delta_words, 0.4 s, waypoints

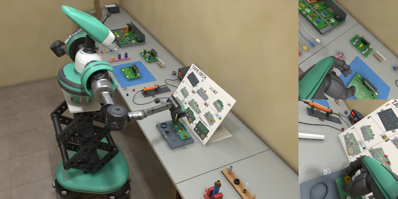R 167 1051 1215, -2 100 -1, 43 1 90, 13, tips 13 31 124, 24 59 125, 6 60 125, -10 40 62, -21 39 55. L -229 896 1925, 60 61 -53, -21 -51 -83, 32, tips 15 -24 124, 24 -70 125, 6 -70 125, -10 -40 66, -21 -39 60. Base. Camera 1096, 1 60 80, 100 -2 0

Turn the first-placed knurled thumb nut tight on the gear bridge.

R right 2 down 1 cw 42 close 13t504515496i499494498m500493497r500501495l500501497 L right 1 close 1t500501500i500500500m500501500r500500499l500500500 B500500500
